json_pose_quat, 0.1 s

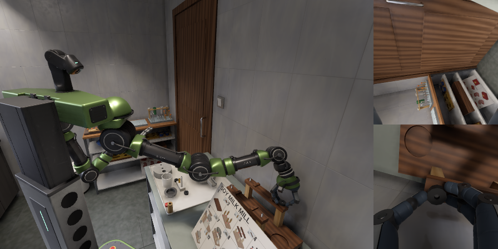R 380 -891 175, 0 1 -100, 30 95 0, 25, tips 0 -21 144, 12 21 146, -12 21 146. L 598 58 191, 90 -28 -33, -30 14 -94, 126, tips 0 103 127, 12 -102 129, -12 -102 129. Base. Camera -381 -786 805, 83 43 -36, 46 -89 -1
{"right": {"position": [0.380, -0.891, 0.175], "rotation": [0.001, -0.153, -0.988, -0.003], "gripper": 0.025, "thumb": [0.000, -0.021, 0.144], "index": [0.012, 0.021, 0.146], "middle": [-0.012, 0.021, 0.146]}, "left": {"position": [0.598, 0.058, 0.191], "rotation": [0.352, -0.469, 0.667, -0.460], "gripper": 0.126, "thumb": [0.000, 0.103, 0.127], "index": [0.012, -0.102, 0.129], "middle": [-0.012, -0.102, 0.129]}, "base": [0.000, 0.000, 0.000]}

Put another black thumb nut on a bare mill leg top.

{"right": {"position": [0.379, -0.892, 0.175], "rotation": [-0.001, 0.040, -0.999, 0.001], "gripper": 0.023, "thumb": [0.000, -0.020, 0.144]}, "left": {"rotation": [0.352, -0.469, 0.666, -0.461]}}
